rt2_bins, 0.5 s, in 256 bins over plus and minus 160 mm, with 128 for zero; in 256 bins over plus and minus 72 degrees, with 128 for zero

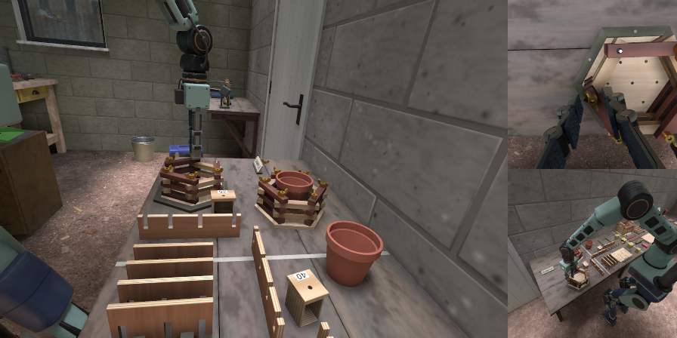R 328 445 99, 0 0 -100, 25 -97 0, 30. Base. Camera 379 -252 334, 16 91 -38, 99 -14 8

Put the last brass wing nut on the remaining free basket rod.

0 128 128 155 128 128 128 199 128 128 128
